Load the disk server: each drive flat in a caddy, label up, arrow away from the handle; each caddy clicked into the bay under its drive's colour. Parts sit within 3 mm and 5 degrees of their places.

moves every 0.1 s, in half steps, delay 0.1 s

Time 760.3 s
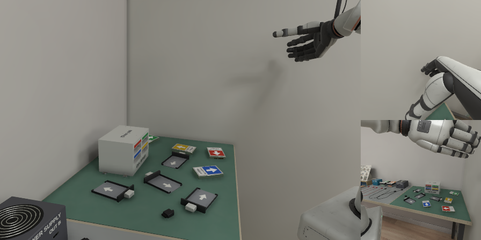C516 R600486508424521561565521573136t521485675i530648677m506649678r482650673l460647646e639470340

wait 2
Ri501500500m501500500r500485502l500497502
Ri503500500m502500500r501441491l502469509
Rm503500500r502417458l509424494
Ri502501500r503432425l510415454
Rr502471436l506448436
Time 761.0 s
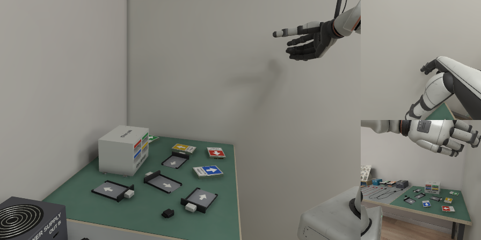C516 R600486508424521561565521573136t521485675i533649677m509649678r484561628l468567636e639470340

Ri501500500r501495468l501487452
Rl500502483
Rr501500497l501500495
Rl501500497 B504503504
Rl501500497 B514512513
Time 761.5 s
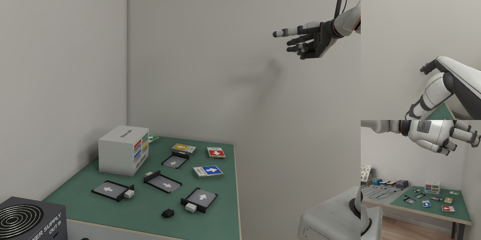C516 R599486508423521561564521574136t521484675i534647678m509649678r486557594l470554588e638470341

B526522524
Rl500501498 B534529531
B535530531
B528524526
B515513515
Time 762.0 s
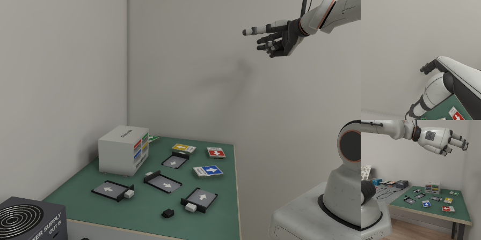C516 R564486509418521553557521580136t521484675i534647678m509649678r486557594l469555585e621470346

hold
hold
hold
hold
hold
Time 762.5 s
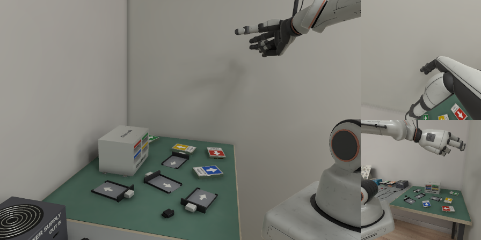C516 R563486508417521552556521580136t521484675i534647678m509649678r486557594l469555585e620470346

hold
hold
hold
R500510500e500510500
R500526500e500526500
R500540500e500538500
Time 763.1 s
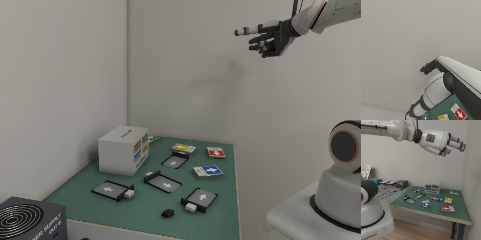C516 R563489508417521552556521580136t521484675i534647678m509649678r486557594l470555585e620472346

R501538502e500540500
R501528502e500534500
R501514502e500520500
hold
hold
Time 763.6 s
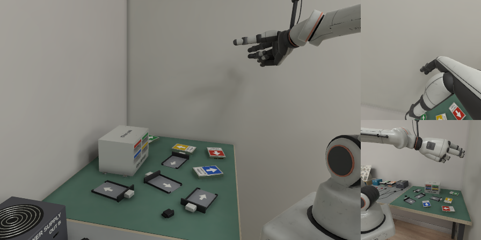C516 R563495508417521552556521580136t521484675i534647678m509649678r486557594l470555585e620479346

R500502500
hold
Rt500502501i500498501m500498500
R497504499493500497500t500507501i500493500m500492500
R497512499487500495500t500513501i500489500m500488500
R497520499480502492500t500513501i500490499m500488500
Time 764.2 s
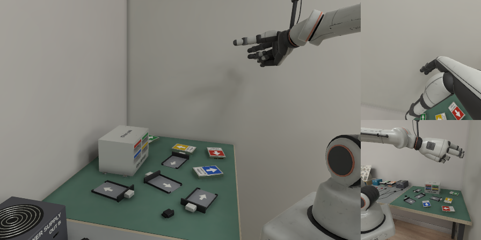C516 R562496508418524551556523579133t521488676i534640679m509644678r486557594l470555585e620479347

R496528501473504489500i500489500m500488500
R496534501468506485500i500488500m500488500
R492540498465506485500i500487500m500488500
R491542497465506485500t500502498i500495500m500490500
R489544495464508486500t500508499i500496500m500495500
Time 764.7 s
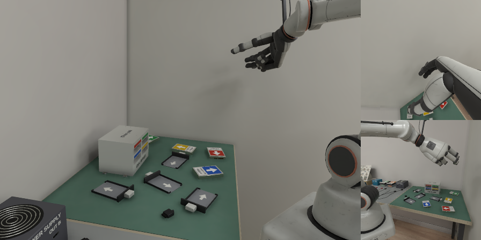C516 R561506507424546546563537568101t522500677i533621678m509623678r486557594l470555585e622475355

R488544493464508486500t500511500m500497500
R484548491465510488500t500502500m500498500
R482550488466512489500t500514500i500492500m500492499r499501498l501501498
R482552484464516490500t500504500i501500500m501500500r499500500l501500500
R479552480467518491500t500510500i500497500m500497500r500500499l500500499
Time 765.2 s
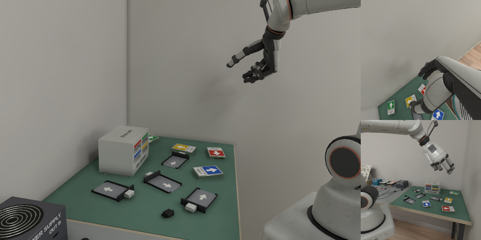C516 R559520504435568535575548546079t522515677i534615678m509615677r486557593l470556584e620470370

R477554477469520490500t500498500i500504500m500504500r500500501l500500501
R475550474472524490500
R475546474473526492500m500503500
R475544471476528492500
R475542471478530493500t500499500
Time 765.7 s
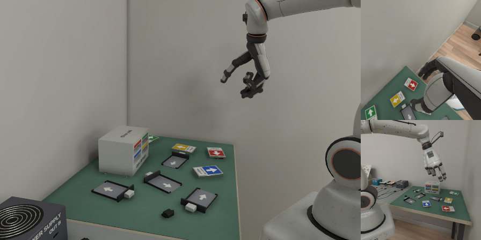C516 R554534497450581530586549513083t522515677i534619678m509619678r486557593l470556585e614468384

R475540471480532492500
R475538471480532492500
R475532471481532494500
R477530470483532492500
R477530470483534492500
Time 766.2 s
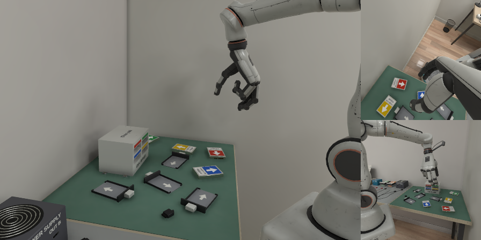C516 R549544489466589529588541478084t522514677i534619678m509619678r486557593l470556585e605468395

R475528471483534492500
R479524473483532492500
R479524473484532494500
R479522473484534494500
R480520475484534494500
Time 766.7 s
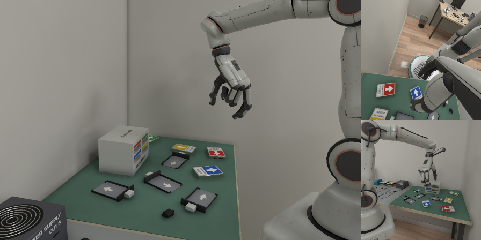C516 R543551481482595524578528445084t521514677i534619678m509619678r486557593l470556585e595471406

R481520476484534494500
R482520474484534494500
R483518475482534495500
R484516477482534495500
R484520477483532497500
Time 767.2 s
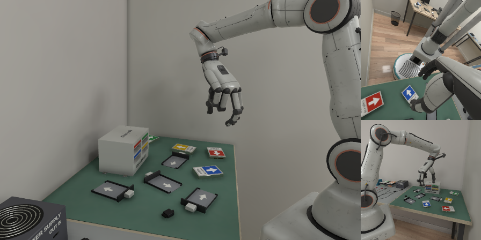C516 R538557474496599513557513419084t521514677i534619678m509619678r486557593l470556585e587475415

R484526477483532497500
R485538478484530498500
R488550482487526499500
R495548489491516501500
R501536494497506502500
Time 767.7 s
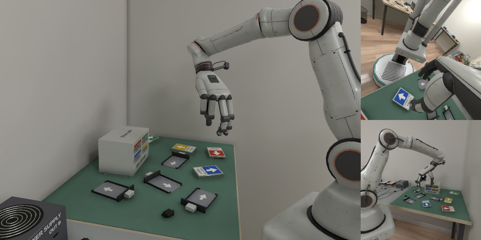C516 R534567468502600500532499405084t521514677i534619678m509619678r486557593l470556585e583479422

R503520498499502503500
hold
R502498499
hold
hold
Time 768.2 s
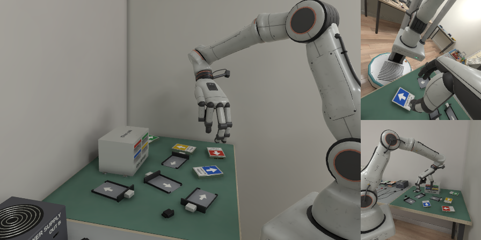C516 R534571467500600499531499405084t521514677i534619678m509619678r486557593l470556585e583479422

hold
R503498498
R505496497
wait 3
R502502499
R502512499e498512501
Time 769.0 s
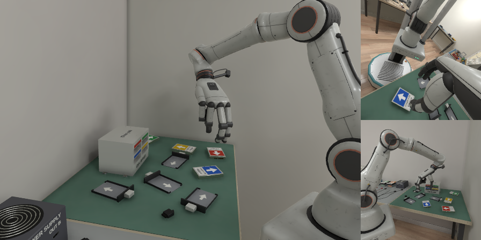C516 R535571467500600499531499405084t522514677i534619678m509619678r486557593l470556585e583479422

R502526499e498528501
R502540499e498540501
R502550499e499544503
R503548501e498544501
R503544501e498544501
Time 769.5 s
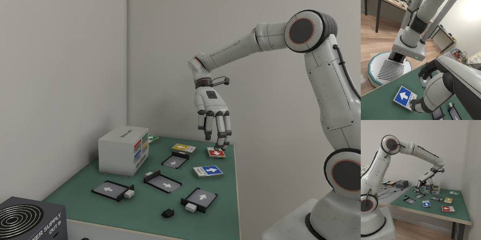C516 R535581467500600499531498405084t521514677i534619678m509619678r486557593l470556585e583489422

R502540499e500542500
R502538499e500540500
R502536499e500540500
R502536499e500540500
R502536499e500540500
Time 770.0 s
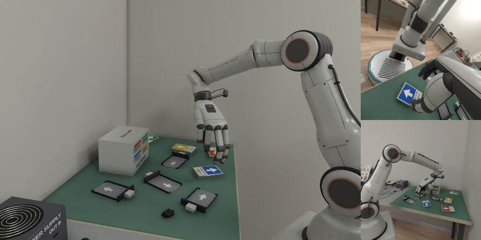C516 R535593467500600499531499405084t522514677i534619678m509619678r486557593l470556585e583500422

R502532499e502540499
R502522499e502534499
hold
hold
hold
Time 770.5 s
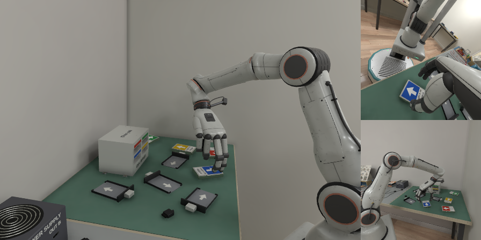C516 R535598467500600499531499405084t521514677i534619678m509619678r486557593l470556585e583506422

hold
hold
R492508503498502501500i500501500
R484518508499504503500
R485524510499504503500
